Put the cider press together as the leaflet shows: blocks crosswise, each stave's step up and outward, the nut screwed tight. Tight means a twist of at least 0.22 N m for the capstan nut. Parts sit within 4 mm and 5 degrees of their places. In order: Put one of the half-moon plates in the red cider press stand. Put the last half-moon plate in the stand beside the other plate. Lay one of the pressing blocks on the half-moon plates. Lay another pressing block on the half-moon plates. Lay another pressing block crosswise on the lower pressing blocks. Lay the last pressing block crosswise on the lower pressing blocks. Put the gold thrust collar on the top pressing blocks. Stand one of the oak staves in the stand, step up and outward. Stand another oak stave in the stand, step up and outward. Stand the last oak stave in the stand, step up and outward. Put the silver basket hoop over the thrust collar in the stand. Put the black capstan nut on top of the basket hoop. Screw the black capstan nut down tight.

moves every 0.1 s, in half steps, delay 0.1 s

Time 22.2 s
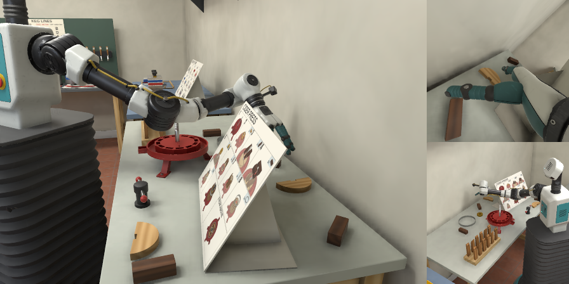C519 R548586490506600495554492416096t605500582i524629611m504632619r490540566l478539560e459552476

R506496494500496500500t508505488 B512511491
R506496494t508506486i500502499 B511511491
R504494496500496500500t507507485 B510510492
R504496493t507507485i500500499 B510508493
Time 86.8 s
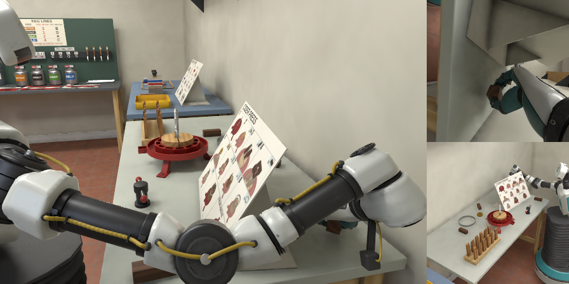C519 R568594401537571559416499554025t515527624i524567626m507567625r490542556l478541551e496578349

R466386516507500504500
R461388517507500504500
R457388516507500504500
R453390514507498504500
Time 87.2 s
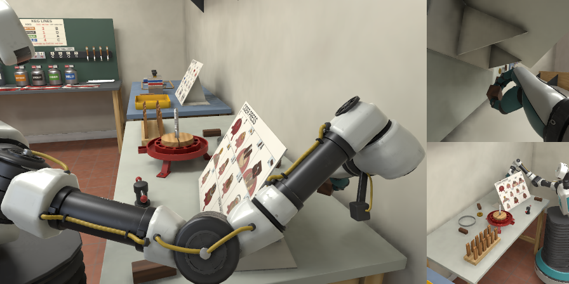C519 R561572405535570562416494554025t515527624i524567626m506567625r490542556l478541551e497573348

R447392511508498503500
R442396511508498503500
R439398508507496502500
R435400507506496503500
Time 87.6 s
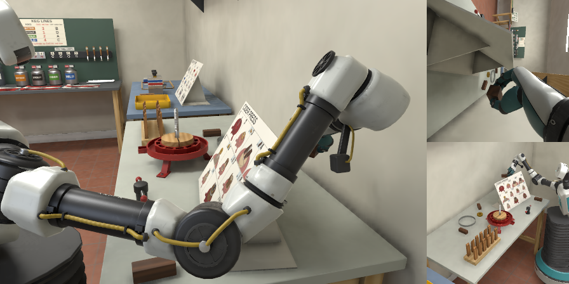C519 R550551407533568566416490553025t515527624i524567626m506567625r490542556l478541551e498568347

R428406508506496503500
R413426510506496503500
R399450513504494502500
R391478516501494501500
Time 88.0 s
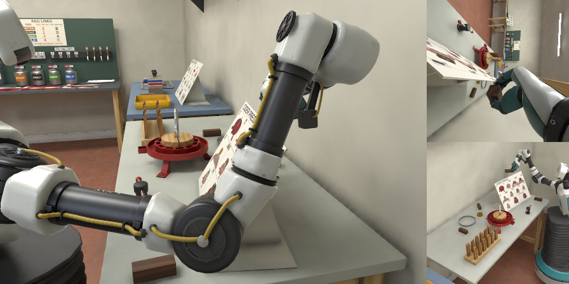C519 R533536409530566569414487550025t515527624i524567626m506567625r490542556l478541551e497565342

R388498521500492500500
R394526531497490500500
R408548540497488500500
R425570549497486500500
